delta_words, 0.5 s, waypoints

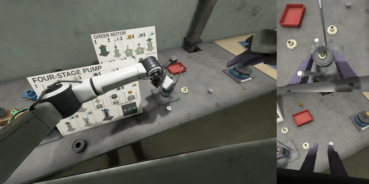R 387 247 330, 14 82 55, 97 0 -26, 29. L 169 441 382, 48 81 35, 58 1 -82, 56. Base. Camera 529, 0 79 61, 100 0 0

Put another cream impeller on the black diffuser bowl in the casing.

R right 0 tipaway 0 L up 1 away 1 open 15 B500500500
